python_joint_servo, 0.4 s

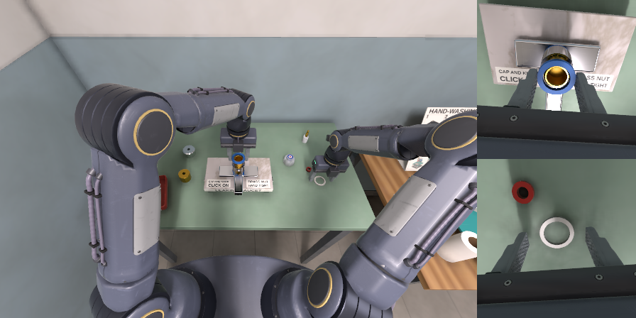R joints 23 37 9 97 -36 46 9, 471 -334 23, 0 0 -100, -1 -100 0, 72. L joints -40 44 -16 84 -8 63 30, 481 -1 149, 0 0 -100, -2 -100 0, 47. Torso joints 507. Base. Head 0 52. Camera 48 -1 693, 61 0 -79, 0 -100 0
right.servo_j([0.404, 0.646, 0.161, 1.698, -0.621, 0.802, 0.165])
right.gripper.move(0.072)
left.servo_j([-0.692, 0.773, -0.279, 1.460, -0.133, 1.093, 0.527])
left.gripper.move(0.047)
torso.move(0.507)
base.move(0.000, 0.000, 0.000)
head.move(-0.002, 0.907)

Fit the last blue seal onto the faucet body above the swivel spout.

right.servo_j([0.404, 0.665, 0.152, 1.698, -0.629, 0.782, 0.172])
left.servo_j([-0.684, 0.788, -0.278, 1.471, -0.132, 1.067, 0.526])
left.gripper.move(0.037)
head.move(-0.003, 0.906)
